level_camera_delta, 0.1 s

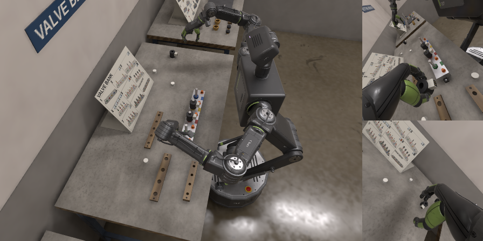R 57 992 1396, -1 100 1, -100 -1 0, 54, tips 15 12 124, 24 81 125, 6 81 125, -10 40 66, -22 39 60. L -41 1026 683, -1 100 0, -15 0 -99, 32, tips 15 -23 124, 24 -70 125, 7 -71 125, -10 -42 56, -22 -42 51. Base. Camera 1212, 0 80 61, 100 1 0

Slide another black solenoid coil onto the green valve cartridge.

R502500501500500500499t499500500i500500500m500500500r500500499l500500500 L501498501500500500485t502479494i498511497m500510497r500500500l501501500 B487448523
